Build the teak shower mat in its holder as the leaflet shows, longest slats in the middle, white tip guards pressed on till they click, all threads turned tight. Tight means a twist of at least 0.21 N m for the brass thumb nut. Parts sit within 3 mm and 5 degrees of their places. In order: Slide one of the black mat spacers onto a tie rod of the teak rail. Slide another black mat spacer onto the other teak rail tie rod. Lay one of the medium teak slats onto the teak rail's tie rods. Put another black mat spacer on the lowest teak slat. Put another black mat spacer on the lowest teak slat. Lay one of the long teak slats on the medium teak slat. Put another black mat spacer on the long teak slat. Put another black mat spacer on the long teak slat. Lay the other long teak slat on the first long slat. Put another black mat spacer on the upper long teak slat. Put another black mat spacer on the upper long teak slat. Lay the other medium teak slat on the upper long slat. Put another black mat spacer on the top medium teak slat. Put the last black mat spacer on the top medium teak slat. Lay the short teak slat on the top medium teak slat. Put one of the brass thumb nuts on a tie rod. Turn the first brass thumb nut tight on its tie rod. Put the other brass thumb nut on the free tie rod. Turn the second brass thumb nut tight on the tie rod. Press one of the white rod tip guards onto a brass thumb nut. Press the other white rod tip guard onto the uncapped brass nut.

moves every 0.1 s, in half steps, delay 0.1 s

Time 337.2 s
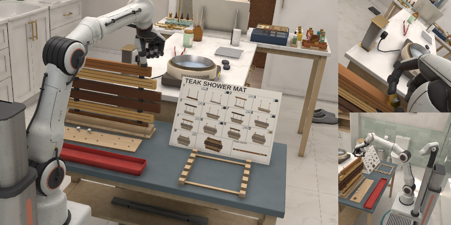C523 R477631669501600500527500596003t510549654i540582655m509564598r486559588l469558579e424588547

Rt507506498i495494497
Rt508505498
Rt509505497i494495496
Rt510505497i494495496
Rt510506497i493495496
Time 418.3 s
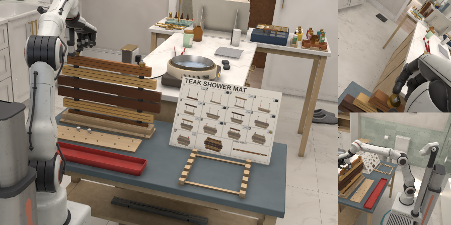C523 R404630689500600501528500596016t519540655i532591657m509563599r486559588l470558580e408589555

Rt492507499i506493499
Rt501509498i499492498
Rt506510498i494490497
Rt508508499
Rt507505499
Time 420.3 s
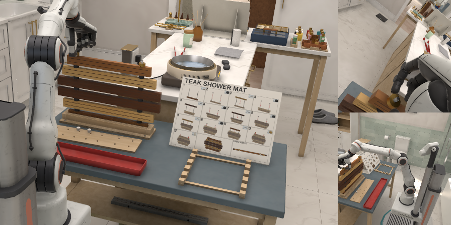C523 R404630689500600501528500596015t515541655i535590657m509563599r486559588l470558580e408589555

Rt498508499i502493499
Rt505510498i496491497
Rt507511497i494490496
Rt507506498i495493497
Rt507505498i495494497
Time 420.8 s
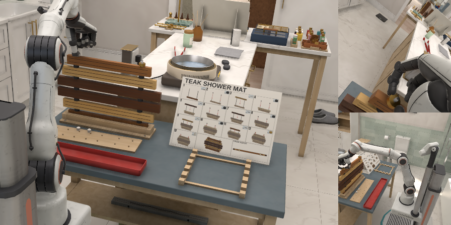C523 R404630689500600501528500596000t511551654i539582656m509563599r486559588l470558580e408589555

Rt508504498i495495497
Rt509504498i494495497
Rt510505497i493495496
Rt511506497i493495497
Rt511507496i494494496
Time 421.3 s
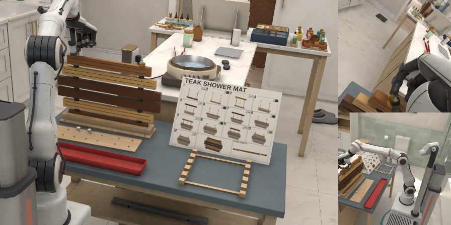C523 R405630689500600501528500596007t517546655i532585656m509563599r486559588l470558580e408589555

Rt510508497i496493497
hold
Rt503498500i498502500
Rt502496500i499505500
Rt501495500i499505500
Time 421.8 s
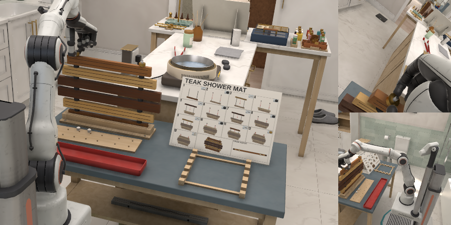C523 R405630689500600501528499596012t525543655i525588657m509563599r486559588l470558580e408589555

R500500498t495497500i504503500
Rt488501500i511499500
Rt484505500i515495500
Rt486507499i513494499
Rt494507499i505493499
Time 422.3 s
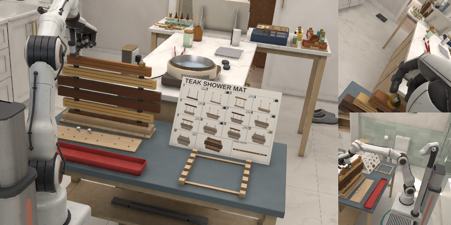C523 R404631689500600501528500596012t512543655i538588657m509563599r486559588l470558580e408589555

Rt503509499i498492498
Rt507510498i494490497
Rt508507498i495492497
Ri495494497
Rt508505498i495494497
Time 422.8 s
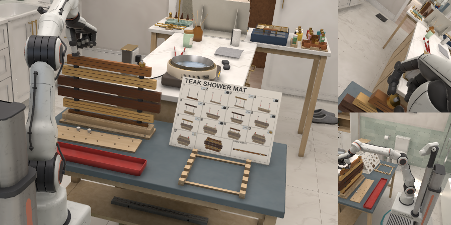C523 R405631689500600501528500596001t511550655i539582656m509563599r486559588l470558580e408589555

Rt509505498i494495497
Rt510505497i493495496
Rt511505497i493495497
Rt511507496i493494496
Rt511508496i495493496
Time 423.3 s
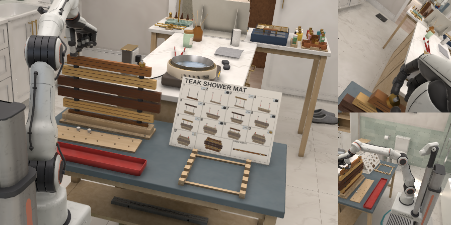C523 R405631689500600501528499596008t518545655i531585657m509563599r486559588l470558580e408589555

Rt509509496i497493497
Rt504499500i498501500
Rt502497500i499504500
Rt502495500i499506500
Rt498497500i502504500
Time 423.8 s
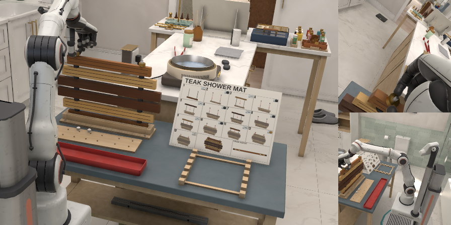C523 R405631689500600501528499596013t526542655i525589656m509563599r486559588l470558580e408589555

Rt491499500i508501500
Rt485503500i514496500
Rt484506500i514494500
Rt491507499i508493499
Rt499509499i500492499
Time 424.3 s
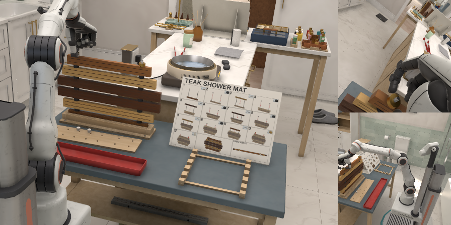C523 R404631689500600501528500596010t509544655i541587657m509563599r486559588l470558580e408589555

Rt506510498i495491497
Rt507510498i494491497
Rt507506498i495493497
Rt508505498i495494497
Rt509505497i495494496
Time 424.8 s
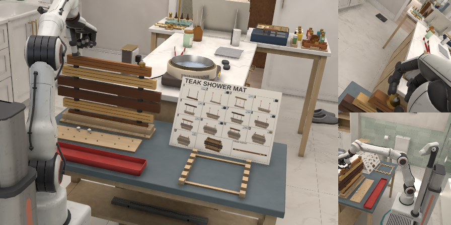C523 R405631689500600501528500596002t511550655i538583656m509563599r486559588l470558580e408589555

Rt510505497i494495496
Rt511506497i494495496
Rt511506497i493494497
Rt511507497i494493497
Rt510508497i496493497
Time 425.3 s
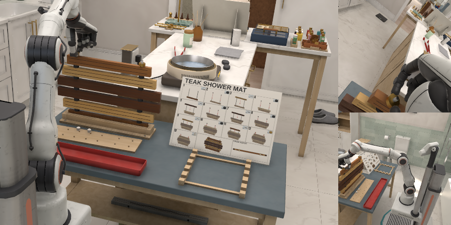C523 R405631689500600501528500596008t520545655i529586657m509563599r486559588l470558580e408589555

hold
Rt503498499i498503500
Rt502495499i499506500
Rt500495500
Rt494498500i506502500
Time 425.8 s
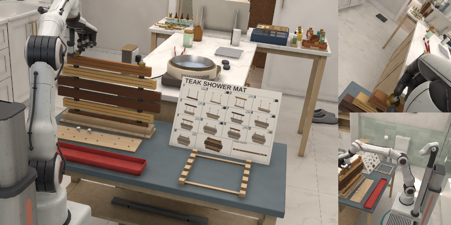C523 R405631689500600501528500596015t527541655i525591657m509563599r486559588l470558580e408589555

Rt487502500i512498500
Rt483506500i515495500
Rt488507500i511493500
Rt496507499i504493499
Rt504509498i497491497
